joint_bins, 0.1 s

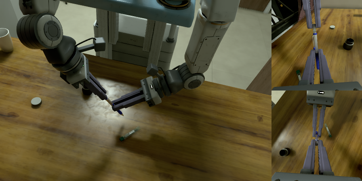R joints -15 46 89 34 55 59, 707 49 906, -19 42 -89, 91 41 0, 7. L joints 17 58 121 97 63 1, 691 86 840, 36 -81 -45, -91 -41 0, 9. Torso joints 699. Camera 1060 186 1386, -63 -8 -77, -22 97 9

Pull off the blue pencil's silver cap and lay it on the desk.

129 127 128 127 129 129 0 128 128 128 128 128 128 0 128
